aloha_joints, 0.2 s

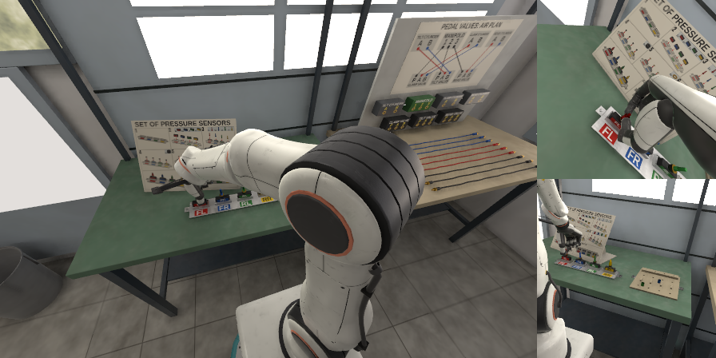R joints -28 3 119 -31 27 30, 565 249 915, 0 2 -100, 98 19 0, 0, tips 24 51 153, 26 81 156, 9 64 89, -14 60 80, -31 59 72. Torso joints 422. Base. Camera 19 133 1492, 68 -21 -70, -30 -95 0
[-0.482, 0.054, 2.084, -0.541, 0.467, 0.520, 0.00, 0.024, 0.051, 0.153, 0.026, 0.081, 0.156, 0.009, 0.064, 0.089, -0.014, 0.060, 0.080, -0.031, 0.059, 0.072, 0.422, 0.000, 0.000, 0.000]

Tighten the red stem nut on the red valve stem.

[-0.533, 0.069, 2.065, -0.768, 0.580, 0.821, 0.00, 0.025, 0.060, 0.149, 0.028, 0.072, 0.152, 0.009, 0.063, 0.089, -0.014, 0.060, 0.080, -0.031, 0.059, 0.072, 0.422, 0.000, 0.000, 0.000]
